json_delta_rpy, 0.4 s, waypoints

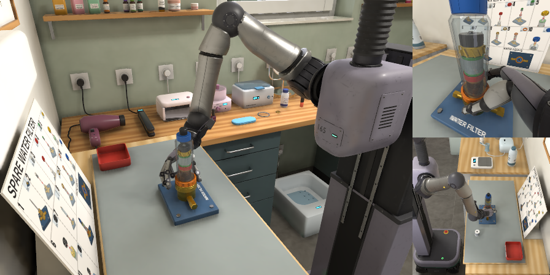R 468 -128 76, 1 75 -66, 100 0 2, 71, tips 13 -2 105, 20 82 105, 6 82 105, -8 34 55. Base. Camera 652 501 533, -33 -83 -45, -93 37 -1

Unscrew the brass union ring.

{"arm": {"position": {"x": -6.8, "y": -0.3, "z": -2.3}, "rotation": {"roll": -0.5, "pitch": 1.5, "yaw": -47.0}, "grip": 0.89, "thumb": {"thumb_x": 0.1, "thumb_y": 0.1, "thumb_z": 0.0}, "index": {"index_x": 0.0, "index_y": -0.2, "index_z": 0.0}, "middle": {"middle_x": 0.0, "middle_y": 0.9, "middle_z": -0.1}, "ring": {"ring_x": 0.0, "ring_y": 0.0, "ring_z": 0.7}}, "base": {"forward": -0.1, "left": -0.1, "turn_left": 0.0}}
